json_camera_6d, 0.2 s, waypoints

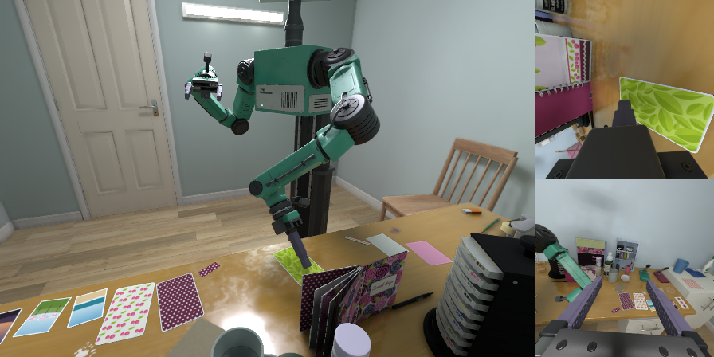R -193 -246 729, 14 59 -79, -98 -1 -18, 80. L 103 227 654, 41 88 -23, -43 41 80, 0. Camera 482, 0 -93 -37
{"right": {"position": [-0.193, -0.246, 0.729], "rotation": [0.112, -0.807, -0.581, -0.983, -0.006, -0.181], "gripper": 0.080}, "left": {"position": [0.103, 0.227, 0.654], "rotation": [-0.805, 0.229, -0.547, -0.429, 0.412, 0.804], "gripper": 0.000}}

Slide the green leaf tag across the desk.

{"right": {"position": [-0.193, -0.246, 0.729], "rotation": [0.112, -0.807, -0.580, -0.983, -0.007, -0.181], "gripper": 0.080}, "left": {"position": [0.103, 0.232, 0.657], "rotation": [-0.805, 0.226, -0.548, -0.428, 0.419, 0.801], "gripper": 0.000}}
